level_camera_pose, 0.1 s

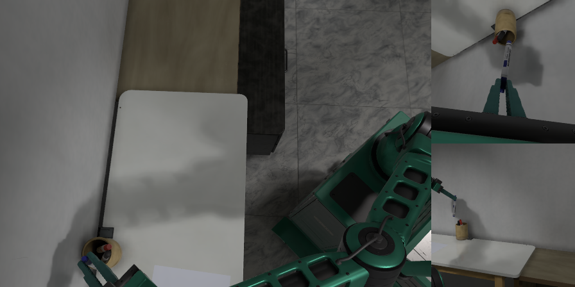R -271 831 -1, -64 59 50, -67 -10 -74, 13. Camera 1112, -1 96 29, 100 1 0
R432708250436559550433490426013

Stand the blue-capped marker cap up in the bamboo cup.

R428709253436558550434490426000
